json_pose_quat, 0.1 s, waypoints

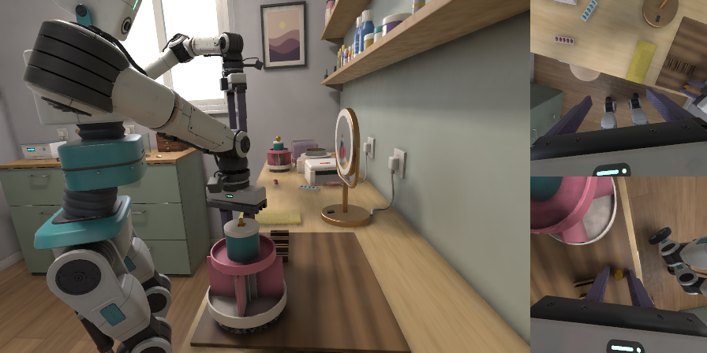R 344 -356 27, 0 0 -100, -69 72 0, 42. L 440 -12 291, 0 0 -100, 0 -100 0, 128. Base. Camera 228 -921 361, 30 92 -25, 94 -33 -5
{"right": {"position": [0.344, -0.356, 0.027], "rotation": [0.001, 0.372, -0.928, -0.002], "gripper": 0.042}, "left": {"position": [0.440, -0.012, 0.291], "rotation": [0.000, 1.000, 0.001, 0.000], "gripper": 0.128}, "base": [0.000, 0.000, 0.000]}

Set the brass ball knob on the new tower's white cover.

{"right": {"rotation": [0.000, 0.373, -0.928, -0.002], "gripper": 0.022}}
